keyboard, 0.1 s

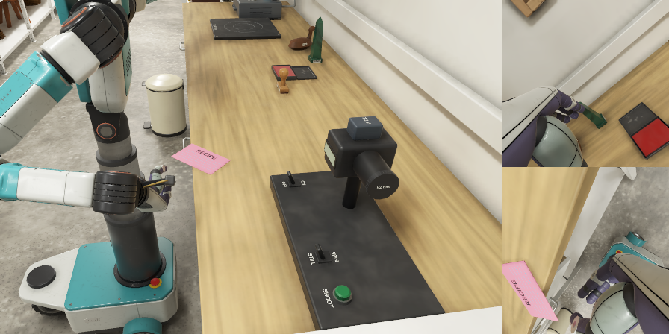R -185 548 723, 8 1 100, 11 99 -2, 22, tips 16 30 121, 21 67 123, 4 68 123, -12 69 120, -28 70 108. L 78 277 1418, 0 100 0, -99 0 -16, 93, tips 15 10 122, 21 -103 119, 4 -105 123, -13 -106 119, -28 -102 98. Camera 1431, 1 58 81, 100 -2 0

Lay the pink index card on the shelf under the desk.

R> d1 i1 e2 j2 z3 thumb 0 1 0 index 0 -1 0 middle 1 -1 0
